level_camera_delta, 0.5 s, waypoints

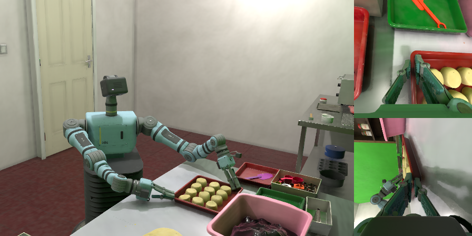R 2 750 1367, 97 25 6, -25 97 -1, 5. L 317 749 1494, 39 79 -47, -52 -23 -82, 10. Camera 781, 1 27 96, 100 -4 0

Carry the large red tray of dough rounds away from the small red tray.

R468461492499497501495 L463460498501495501490
